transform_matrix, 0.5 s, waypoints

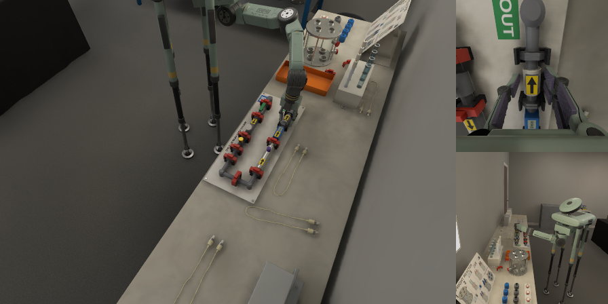R 379 -621 36, 0 0 -100, 77 -64 0, 45. Base. Camera -80 -1505 1080, 11 58 -81, 98 -19 -1
matrix: 0.637 0.771 -0.002 0.379 0.771 -0.637 -0.002 -0.621 -0.003 0.000 -1.000 0.036; gripper: 0.045
base: 0.000 0.000 0.000

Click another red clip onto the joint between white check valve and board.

matrix: 0.739 0.674 -0.004 0.403 0.674 -0.739 -0.007 -0.605 -0.008 0.002 -1.000 0.102; gripper: 0.048
